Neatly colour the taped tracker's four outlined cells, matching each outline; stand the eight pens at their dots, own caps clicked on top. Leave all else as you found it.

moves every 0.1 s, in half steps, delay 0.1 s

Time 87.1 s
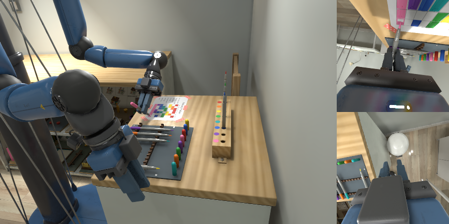C529 R479592339533594493478500402024e395552387 L467606449469560426592500461010e407554501

L491500504
L480500504
L484500504
L497502503
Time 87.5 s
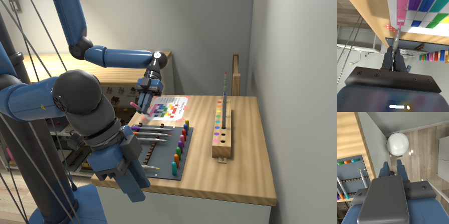C529 R479592339533594493478500402024e395552387 L465606449469560426592500461010e406554501

L510500500
L520500498
L516502496
L506502501
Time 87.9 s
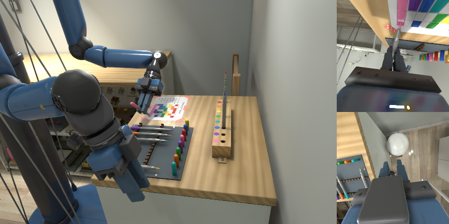C529 R479592339533594493478500402024e395552387 L467606449469560426592500461010e407554501

L493500504
L483500506
L484500504
L494502501
